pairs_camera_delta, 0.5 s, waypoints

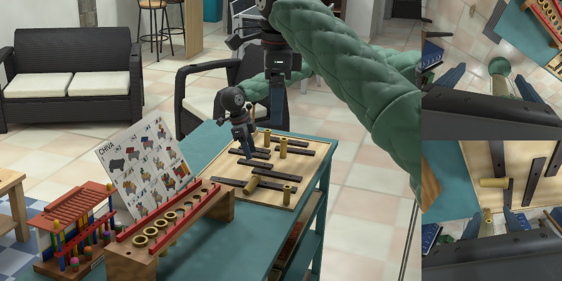R 144 44 1935, 32 90 29, 32 -39 86, 49. L 125 -65 1045, 0 91 41, 7 -40 91, 110. Base. Camera 1003, 0 -91 -41

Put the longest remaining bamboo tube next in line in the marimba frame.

R: position x=+23 y=+13 z=+41 rotation rx=-4.8 ry=+33.4 rz=+7.5 | L: position x=+0 y=+0 z=+0 | base forward=+0 left=+0 turn_left=+0.0
